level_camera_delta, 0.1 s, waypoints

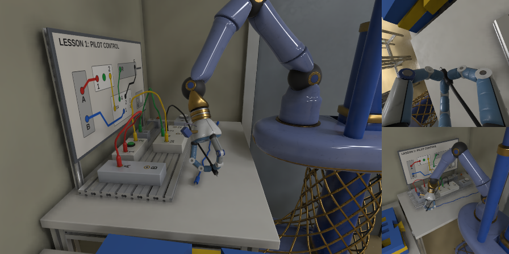R 65 311 531, 23 85 -48, -38 53 76, 10, tips 0 -12 130, 13 6 131, -12 5 131. Base. Camera 378, 0 32 95, 100 1 0

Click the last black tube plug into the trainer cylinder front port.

R507464559509489504490t500502500i488498493m512498493 B500500500
